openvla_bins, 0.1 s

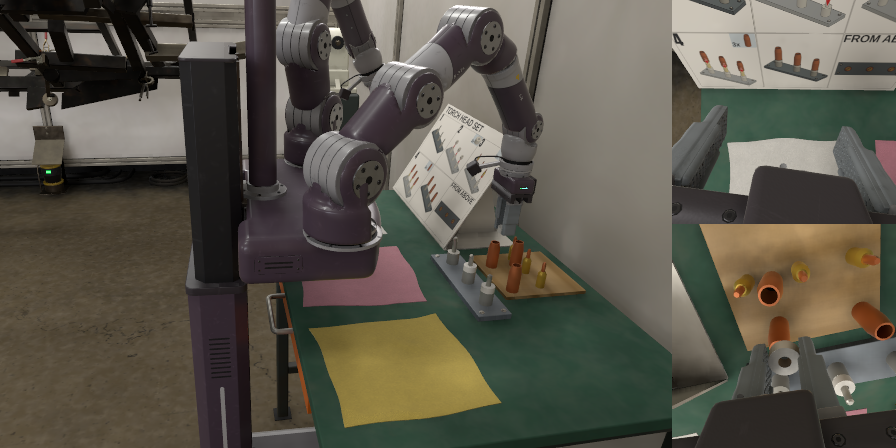R 370 5 1202, -3 91 41, 16 41 -90, 26. L 152 -260 1413, 42 78 47, 4 50 -87, 94. Base. Camera 1414, 4 -91 -41

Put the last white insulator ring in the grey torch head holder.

114 127 129 128 128 128 61 128 128 128 128 128 128 255 128 128 128
